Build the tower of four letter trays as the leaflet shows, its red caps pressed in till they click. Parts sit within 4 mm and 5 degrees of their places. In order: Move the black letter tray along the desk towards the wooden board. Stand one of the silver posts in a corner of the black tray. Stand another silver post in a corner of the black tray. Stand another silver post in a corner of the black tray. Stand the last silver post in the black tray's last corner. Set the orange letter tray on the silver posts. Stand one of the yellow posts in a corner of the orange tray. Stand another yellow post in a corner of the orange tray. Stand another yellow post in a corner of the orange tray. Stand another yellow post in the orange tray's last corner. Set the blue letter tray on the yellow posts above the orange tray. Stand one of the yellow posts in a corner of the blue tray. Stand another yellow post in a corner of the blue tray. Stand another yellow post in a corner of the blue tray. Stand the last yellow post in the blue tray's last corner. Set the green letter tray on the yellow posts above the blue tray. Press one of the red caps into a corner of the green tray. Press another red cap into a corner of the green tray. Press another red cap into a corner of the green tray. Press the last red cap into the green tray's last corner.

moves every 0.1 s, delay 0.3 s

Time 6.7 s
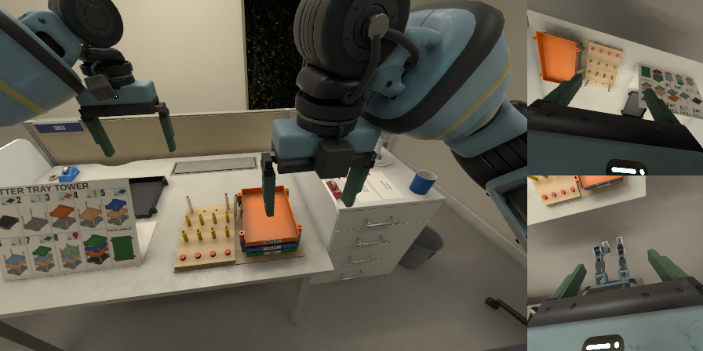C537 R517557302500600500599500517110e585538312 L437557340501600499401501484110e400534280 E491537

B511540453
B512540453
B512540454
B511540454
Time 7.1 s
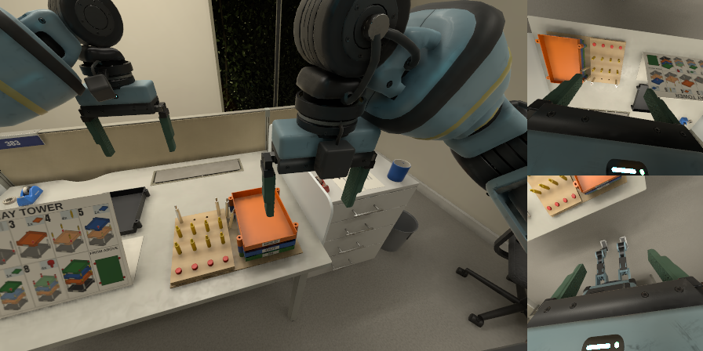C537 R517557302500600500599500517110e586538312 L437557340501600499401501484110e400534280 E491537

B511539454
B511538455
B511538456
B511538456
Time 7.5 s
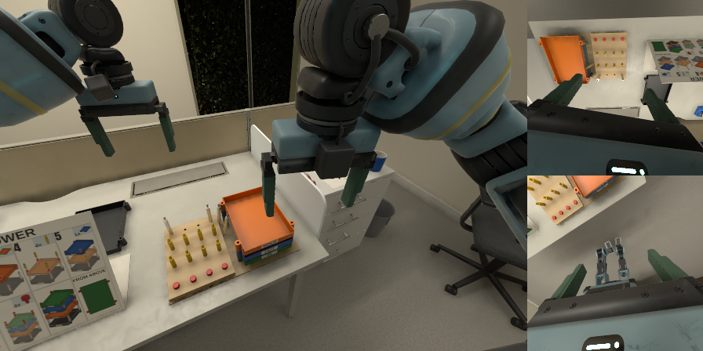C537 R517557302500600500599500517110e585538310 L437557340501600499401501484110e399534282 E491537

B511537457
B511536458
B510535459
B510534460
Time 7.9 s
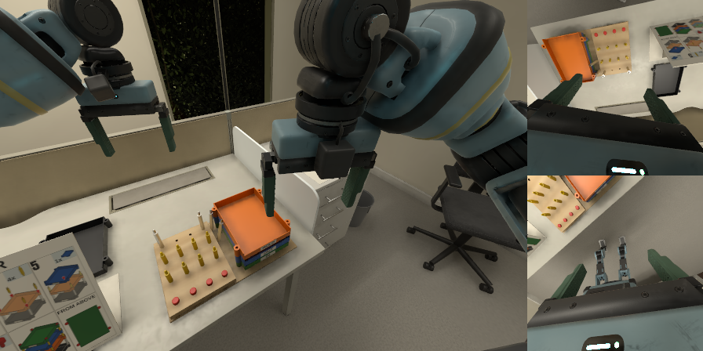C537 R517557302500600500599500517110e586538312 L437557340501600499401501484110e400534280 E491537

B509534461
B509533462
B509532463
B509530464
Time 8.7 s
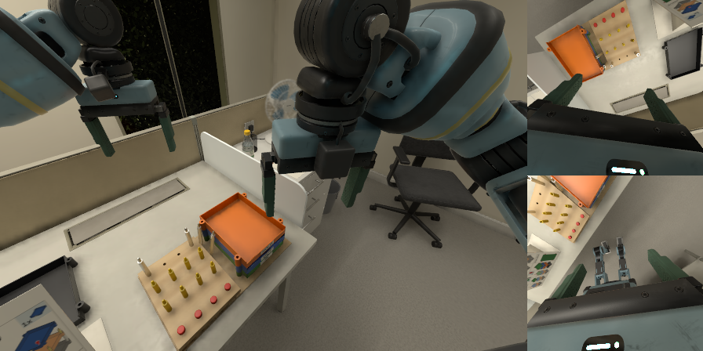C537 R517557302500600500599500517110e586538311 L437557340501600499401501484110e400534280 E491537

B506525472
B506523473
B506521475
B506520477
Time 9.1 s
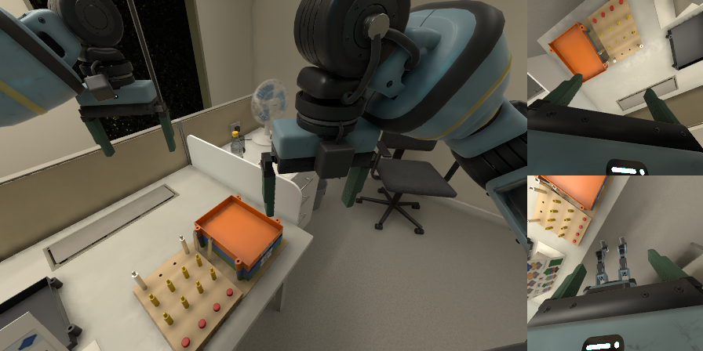C537 R517557302500600500599500517110e586538311 L437557340501600499401501484110e400534281 E491537

B505519479
B504517480
B504515482
B504514484
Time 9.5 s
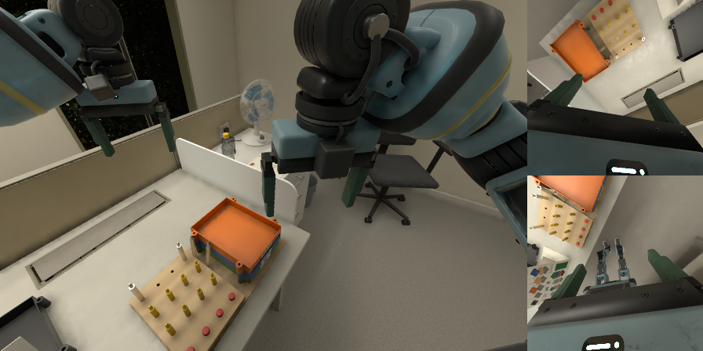C537 R517557302500600500599500517110e585538311 L437557340501600499401501484110e399534282 E491537

B503512486
B503510488
B502509490
B502508491
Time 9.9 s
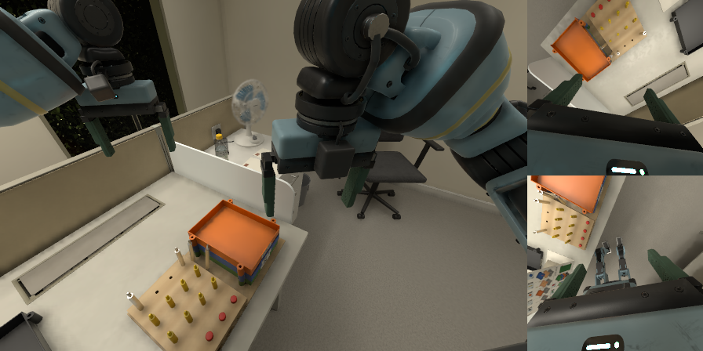C537 R517557302500600500599500517110e585538311 L437557340501600499401501484110e399534282 E491537

B501506493
B501504496
B500502498
hold
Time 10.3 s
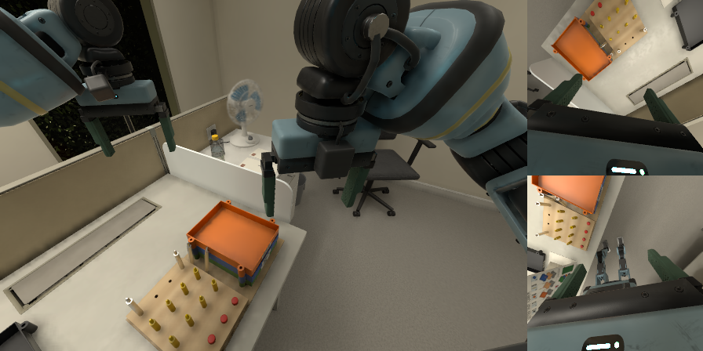C537 R517557302500600500599500517110e585538311 L437557340501600499401501484110e399534282 E491537

hold
hold
hold
E501500
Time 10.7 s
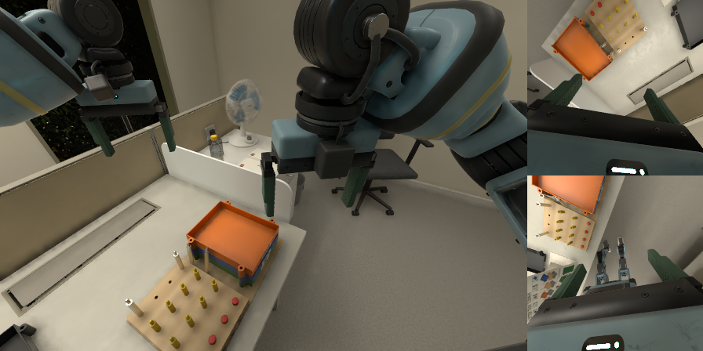C537 R517557302500600500599500517110e585538311 L437557340501600499401501484110e399534282 E491537

E516503
E544507
E578513
E606517
E618519
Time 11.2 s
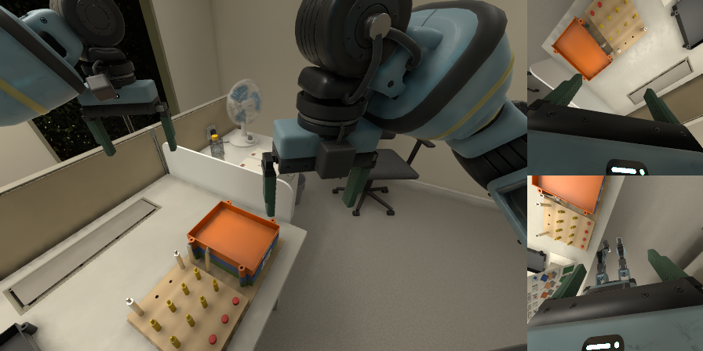C538 R518557302500600500599500515110e586538309 L438557341501600499401501485110e400534283 E492537

E612518
E588515
E554509
hold
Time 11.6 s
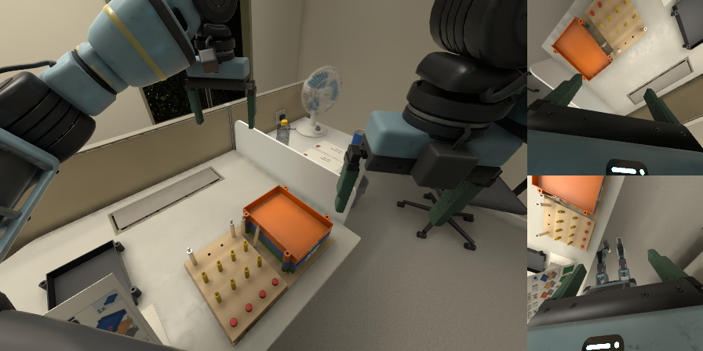C541 R545555290500600500597500476110e611536270 L487555356500600499403501524110e429532318 E514541

hold
hold
hold
hold
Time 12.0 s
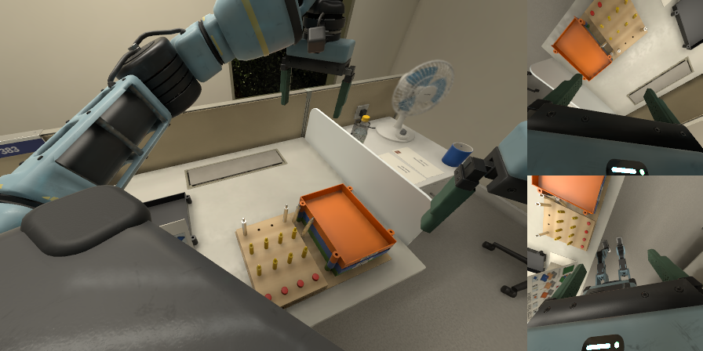C544 R561554274500600500585500448110e619535235 L526554355500600499415501552110e459531336 E532544

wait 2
Le496491499
Le492482497
Le492479496
L500499500e493480495
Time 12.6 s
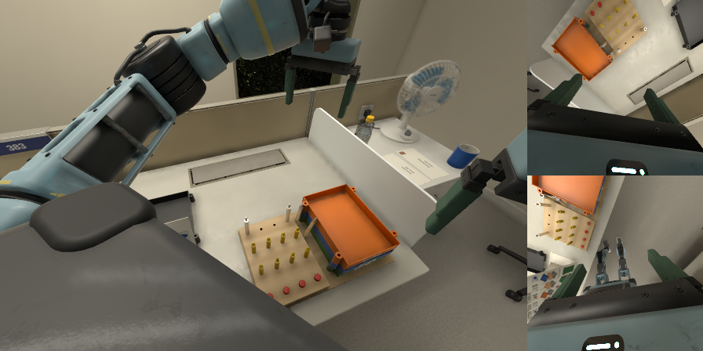C544 R562554273500600500585500447110e619535234 L527554354500600499415501553110e460531336 E532544

Le495482495
Le496481494
Le495481493
Le496480492
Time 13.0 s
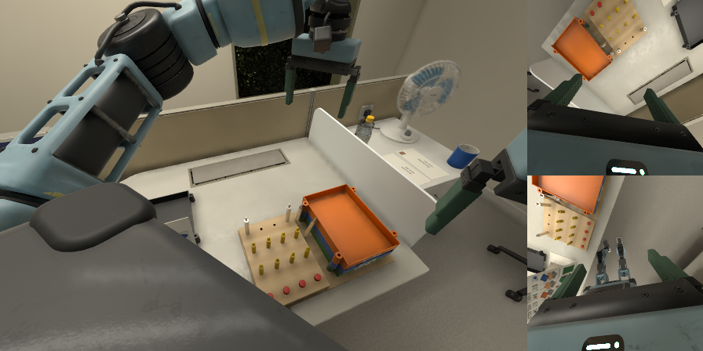C544 R562554273500600500585500447110e619535234 L527554354500600499415501553110e457523334 E532544

Le499481492
Le500480491
Le501481491
L500500500e500485492
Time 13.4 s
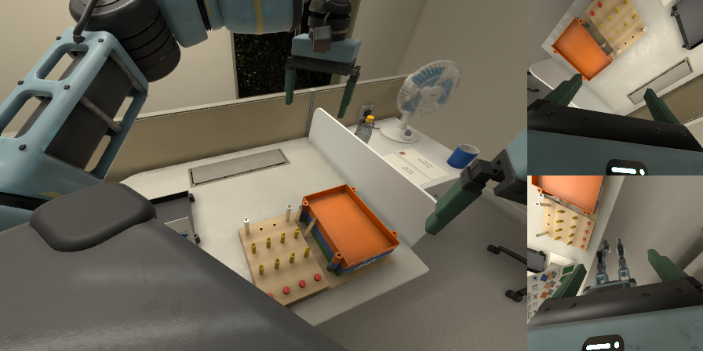C544 R562554273500600500585500447110e619535234 L527554354500600499415501553110e456514332 E532544

Re501498498 Le500491495
hold
hold
hold
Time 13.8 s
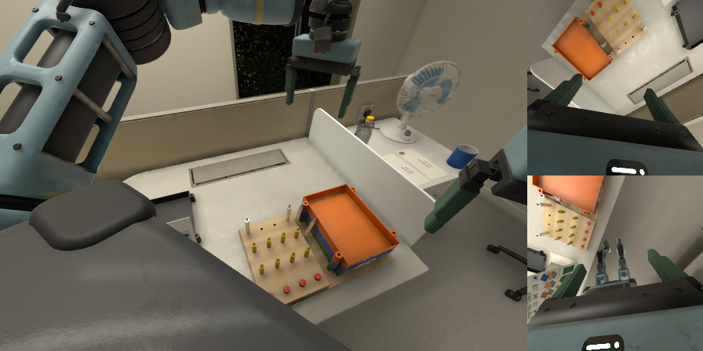C544 R562555274500600500585500447110e619535235 L527555355500600499415501553110e456507328 E532544

L500499500501500500500
L500500500501506500500
L500500500500525500500
L500501500499542500500e500507504
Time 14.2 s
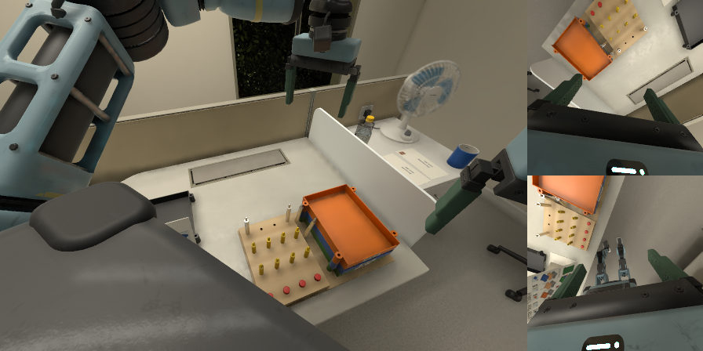C544 R562554273500600500585500447110e619535234 L527554355500600499415501553110e456506327 E532544

L500501501500549500500
L500500500500550500500
L500499500500550500500e500505503
L496503500500544500497
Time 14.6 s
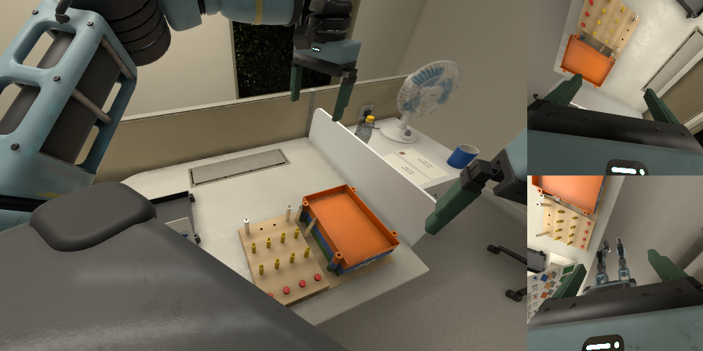C544 R562554273500600500585500447110e619535234 L527554355500600499446501584110e456508328 E532544

L486509500500528500500
L475517500500514500494
L464525501500509500500
L457530501500509500494e455513506
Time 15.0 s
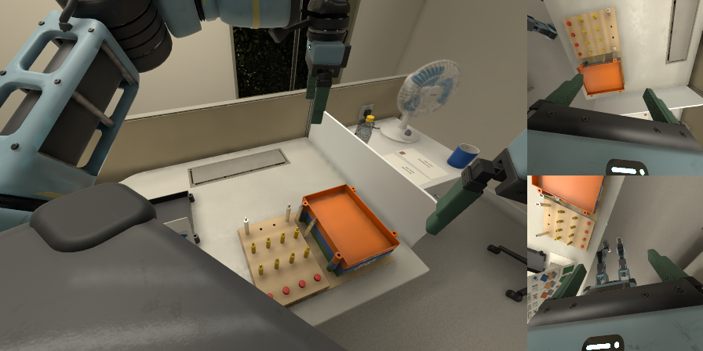C544 R562554273500600500585500447110e619534234 L526555354500600499511501599107e454510330 E532544

L455531500500509500500e455513503
L456530499500510500494e455515500
L456532500500510501500
L456531500500510500494
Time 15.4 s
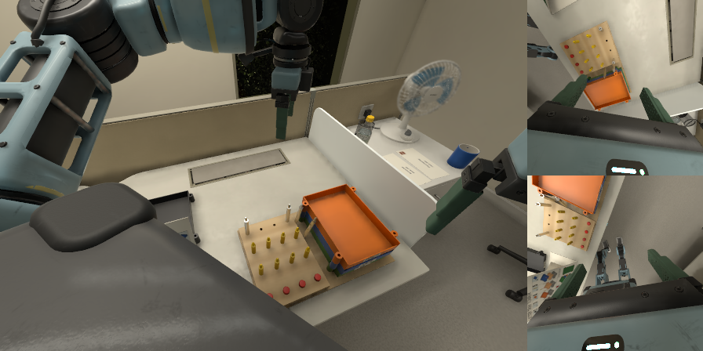C544 R562554273500600500585500447110e619535234 L510566354500600499526500596095e439516333 E532544

L455532500499510500500
L455530500500510501495
L455531500500510501500
L455531500500510500494
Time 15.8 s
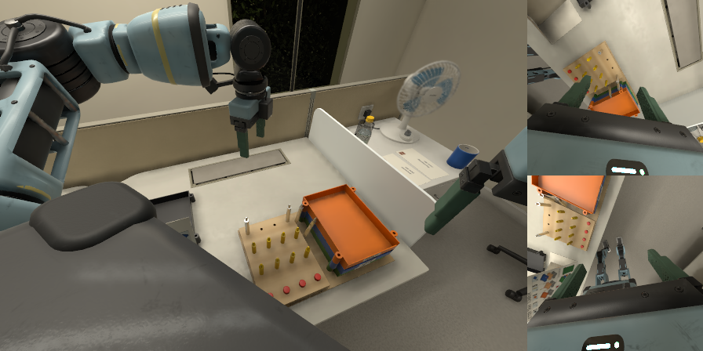C544 R562555273500600500585500447110e619535234 L490580354501600499541500591083e419524333 E532544

L455531500500510500500
L455531500500511501494
L455531500499511501500
L456531500500510500494
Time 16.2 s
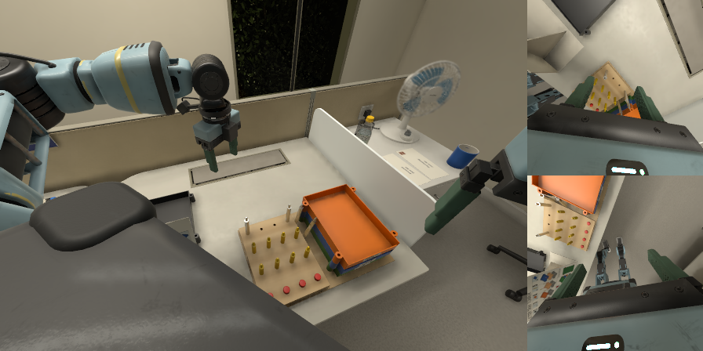C544 R562554273500600500585500447110e619535234 L471594354501600500555500584072e401534327 E532544

L456531499500510500500
L455532499500510501495
L455531500500510501500
L455531500500510500494
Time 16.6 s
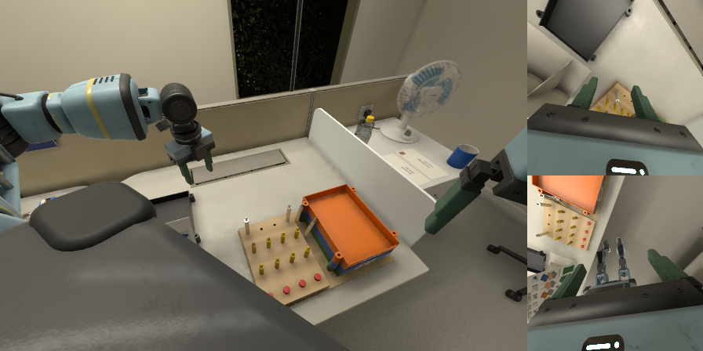C544 R562554273500600500585500447110e619535234 L451608354500600500567500574060e386543317 E532544

L455531500500510500500e482512474
L455531499500510500494e485512476
L456530500500510500500e487511476
L456530500500511500494
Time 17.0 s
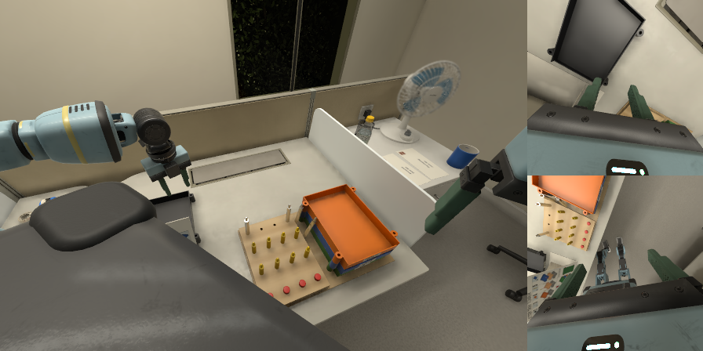C544 R562554273500600500585500447110e619535234 L434620354500600500577500564049e376549306 E532544

L456531500500511500500
L455532499500510500494
L456531499500510500500
L458529499500510501497e497496498
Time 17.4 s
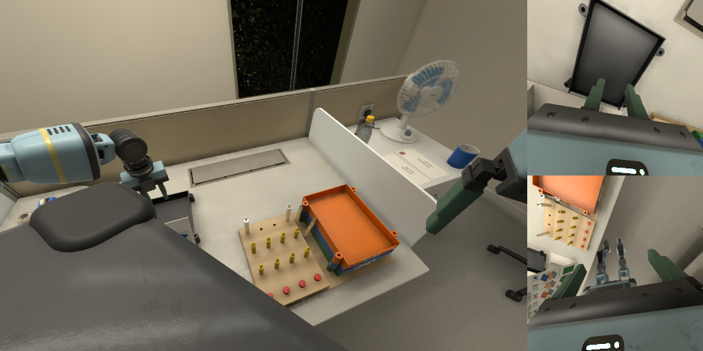C544 R562554273500600500585500447110e619534234 L412634353500600499587500549037e370553296 E532544

L465524500500508501500e500494503
L475517501501506500500e500496504
L487509500e500498502
L497502500500501500500
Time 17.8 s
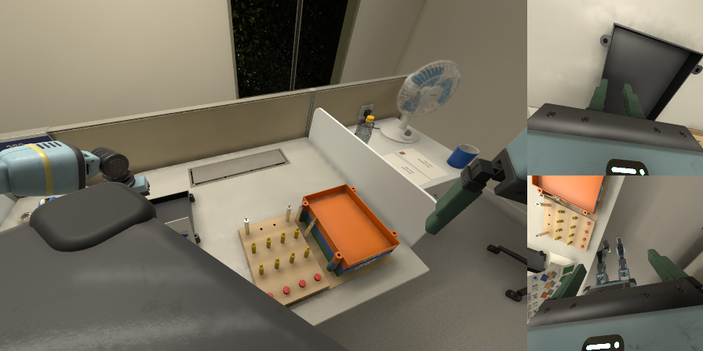C544 R562554273500600500585500447110e619535234 L395646353500600499593500538028e368553292 E532544

hold
hold
L500514498501500500495
L500528496501499500490
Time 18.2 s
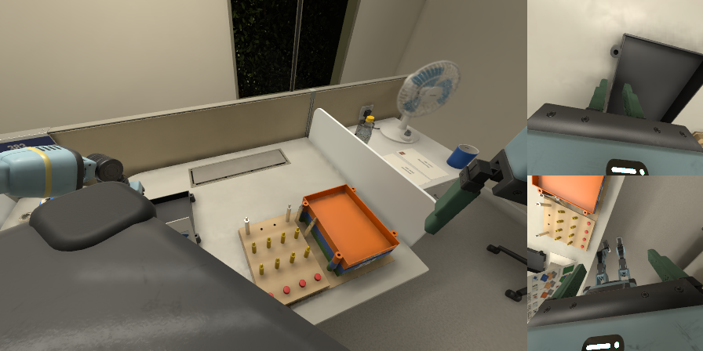C544 R562555274500600500585500447110e619535234 L388652353500600500595500532028e368553294 E532544

L500531497
L500526500
L500515500
hold
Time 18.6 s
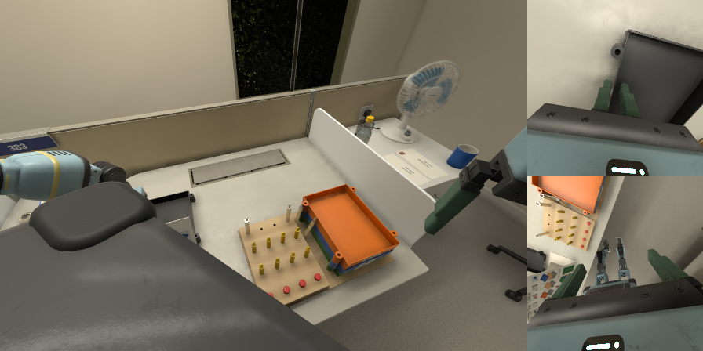C544 R562555274500600500585500447110e619535234 L388659352500600500594500533018e370553297 E532544

hold
hold
hold
hold
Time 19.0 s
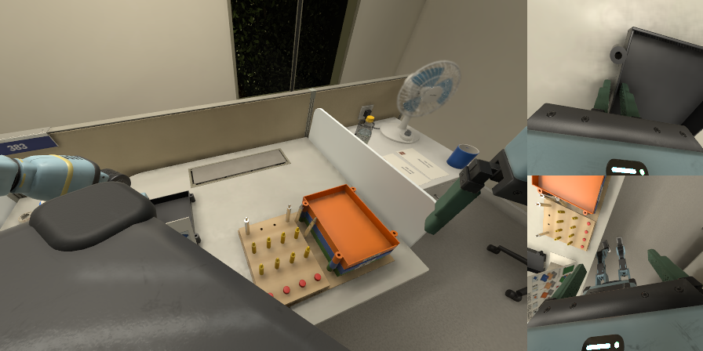C544 R562554274500600500585500447110e619535234 L388665352500600500594500533018e373553302 E532544

hold
L501500501
hold
L500500500
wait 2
L500500500500500500482
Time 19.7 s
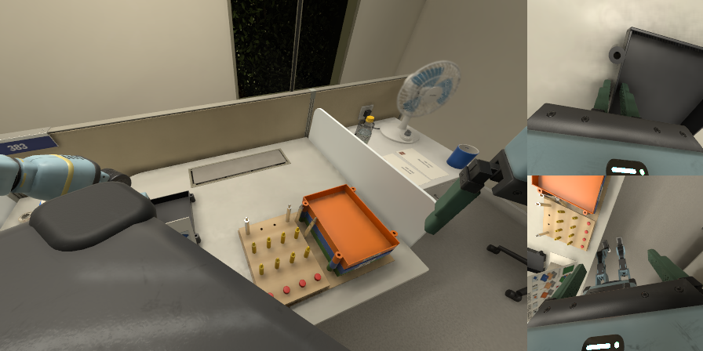C544 R562555274500600500585500447110e619535234 L388665352500600500594500533018e373553302 E532544

hold
hold
hold
L502494501
L505484502
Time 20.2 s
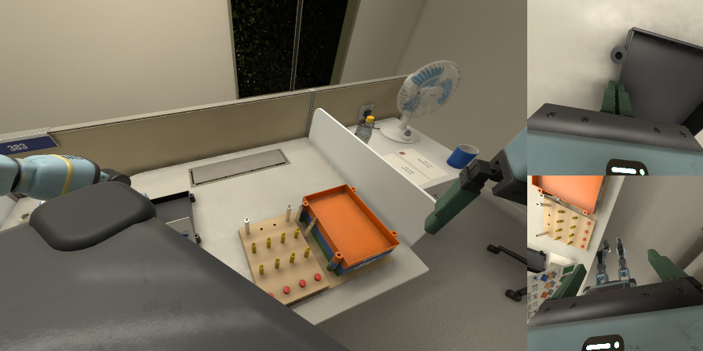C544 R562555274500600500585500447110e619535234 L388665352500600500594500533003e373553302 E532544

L515478508
L529477514
L541483520500499498500
L546491523
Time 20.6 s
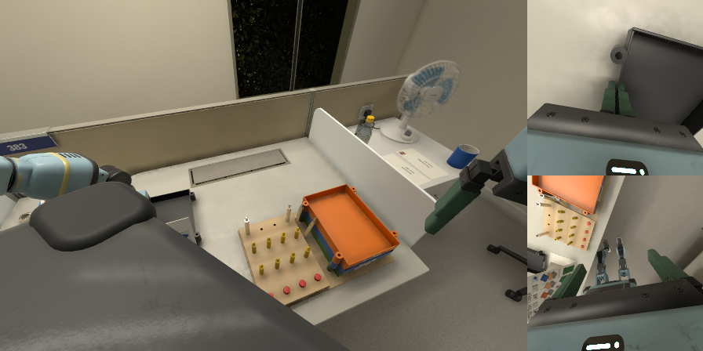C544 R562554273500600500585500447110e619535234 L389661353498600500594502533003e372553300 E532544

L546496523
L546497523500500497500
L546499522e526507526
L545502522e529509526
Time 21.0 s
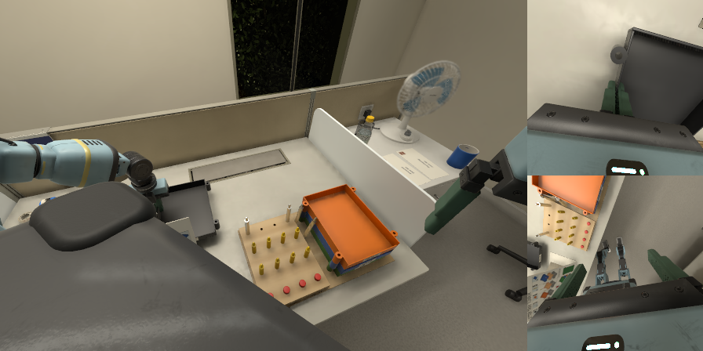C544 R562554273500600500585500447110e619535234 L406656362498600500594502534003e377552307 E532544

L534509516500500498500
L518517508
L504520501
L499515499
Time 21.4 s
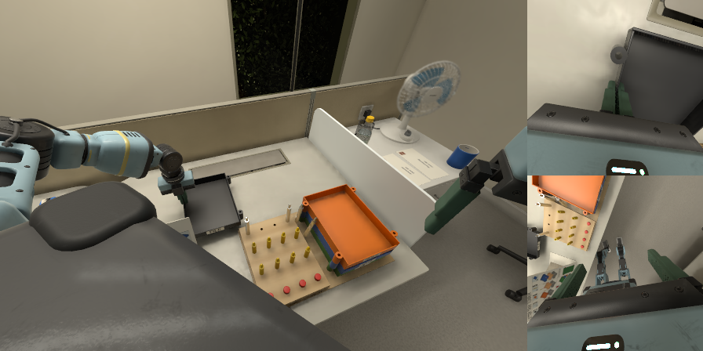C544 R562555274500600500585500447110e619535234 L426657372499600500594501535003e390555320 E532544

L500507500
hold
hold
hold
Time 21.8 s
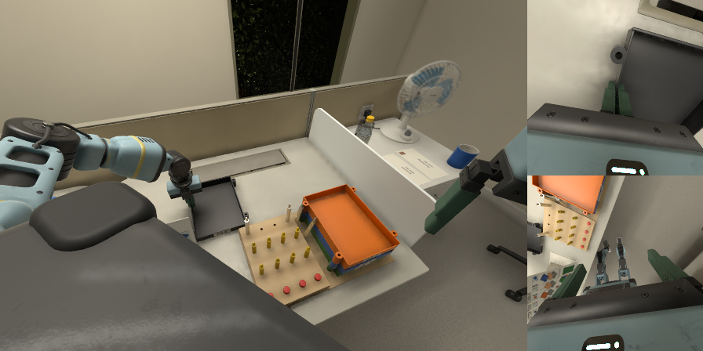C544 R562554273500600500585500447110e619535234 L428664373500600500594500535003e396559324 E532544

hold
L500502499499499501513
hold
hold
L499500500500500500500
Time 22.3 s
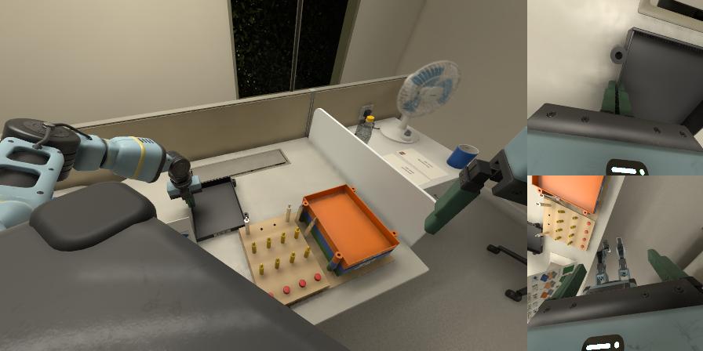C544 R562555274500600500585500447110e619535234 L428665373500600500594500535003e396559325 E532544

L499494500500500500505
L499482500
L502468499500500500509
L506458496
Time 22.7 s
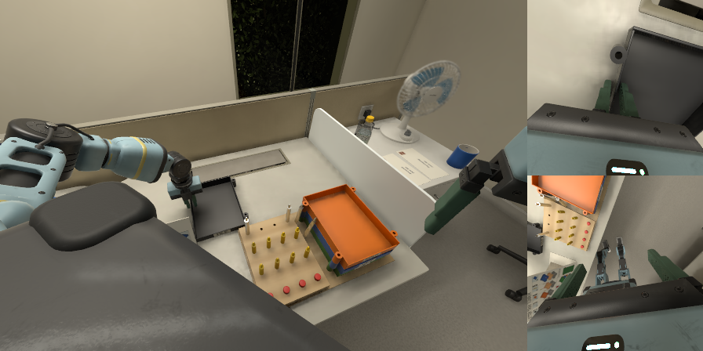C544 R562555274500600500585500447110e619535234 L428665373500600500594501535016e397559325 E532544

L516460490
L530470482e495489497
L540478477e503492503
L542480475500500500500e506494505
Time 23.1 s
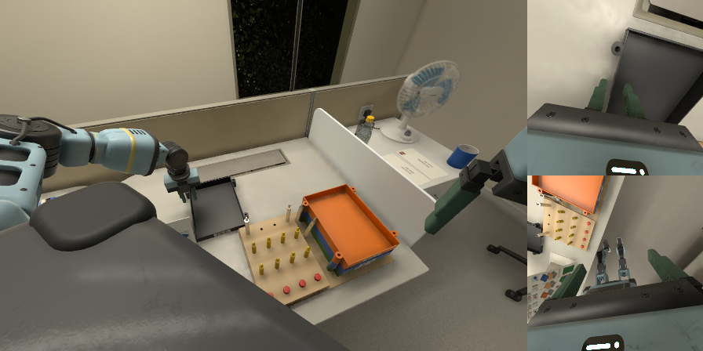C544 R562555274500600500585500447110e619535234 L429655372500600500594500535030e391555321 E532544

L543481475
L542481474
L542480475
L543480476
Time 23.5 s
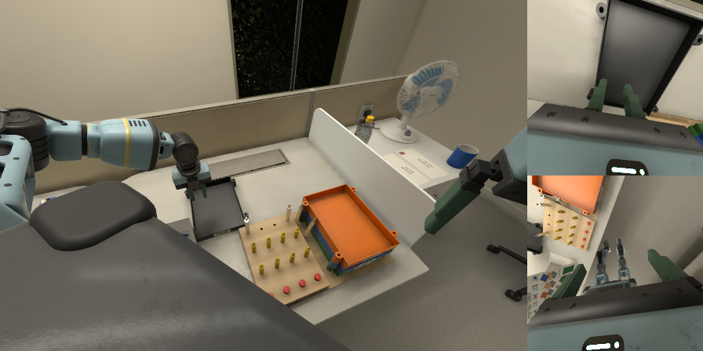C544 R562555274500600500585500447110e619535234 L445641363500600500594500535030e391551321 E532544

L543481475e523492515
L543480474
L541484475
L540490476
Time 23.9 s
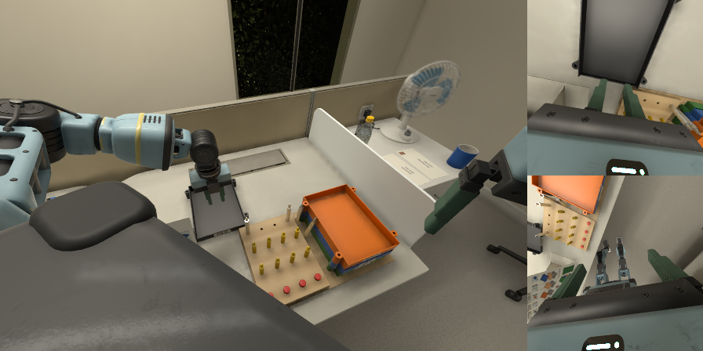C544 R562555274500600500585500447110e619535234 L463633352500600500594500535030e397549326 E532544

L530504482500500500500
L514519492
L502522499
L499511501
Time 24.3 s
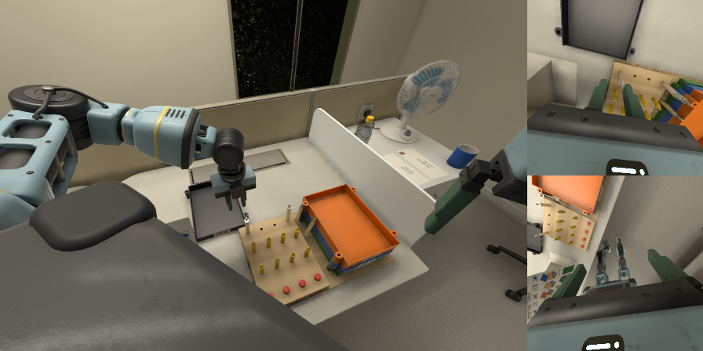C544 R562555274500600500585500447110e619535234 L481626341499600500594501535030e409547333 E532544

hold
L500500500
hold
hold
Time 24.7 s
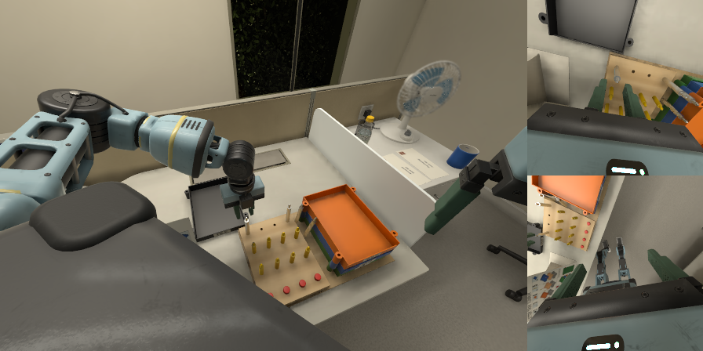C544 R562555273500600500585500447110e619535234 L485632339499600500594501535030e414550334 E532544

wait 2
L500501499
hold
L500500500
hold
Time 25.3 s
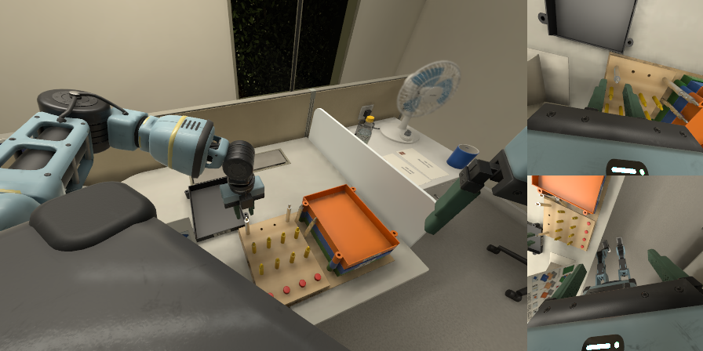C544 R562555274500600500585500447110e619535234 L485632339500600500594501535030e414550334 E532544

L500501500e502496501
L502510501
L504520502
L502529502
L501533501
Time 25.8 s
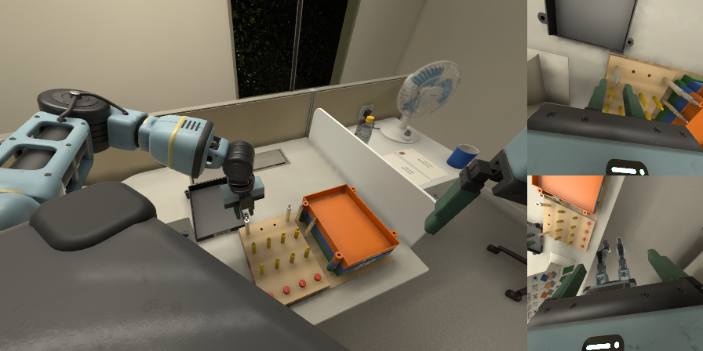C544 R562555274500600500585500447110e619535234 L485633339500600500594501535030e414549335 E532544

L500531500
L500526500
L500516500
L500507500
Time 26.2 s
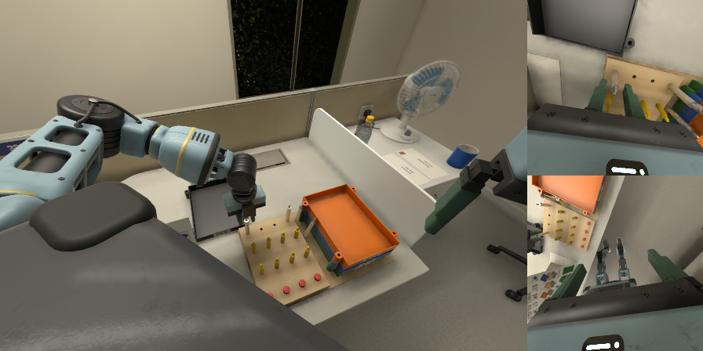C544 R562554273500600500585500447110e619535234 L486644339499600500594501535030e418554336 E532544

L500502500
L500501500
hold
L500500500500500500470
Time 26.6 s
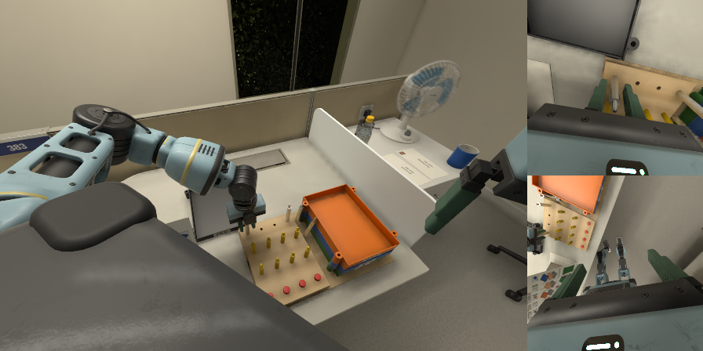C544 R562554273500600500585500447110e619535234 L486652339499600500594501535030e420558336 E532544

hold
hold
hold
L500498500
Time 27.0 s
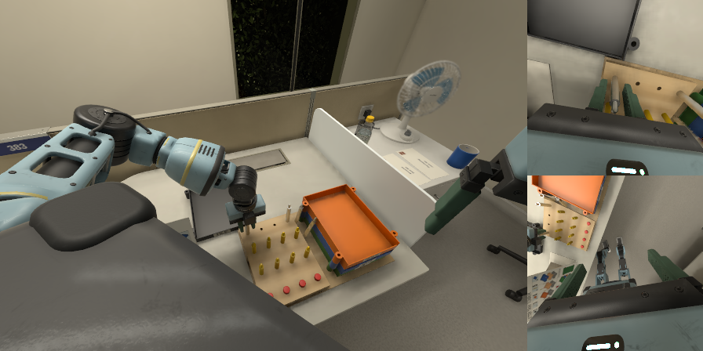C544 R562554273500600500585500447110e619535234 L486652339499600500594501535021e420558336 E532544

L500489500
L497479503
L484475511e480484495
L469477521e470484490
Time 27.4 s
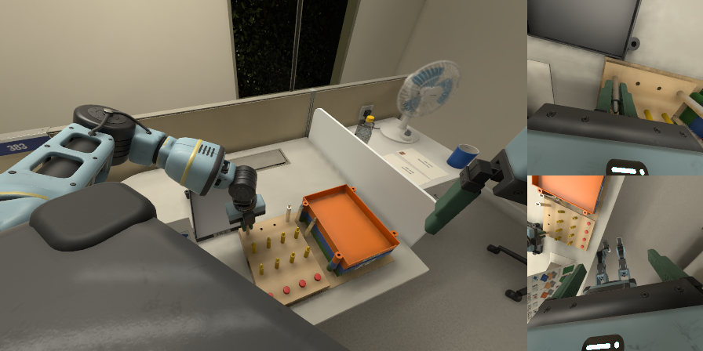C544 R562554273500600500585500447110e619535234 L486652339499600500594501535013e420558336 E532544

L460486527e465490486
L456495531e467495485
L454500532e471498485
L454499533500500500500e474499485
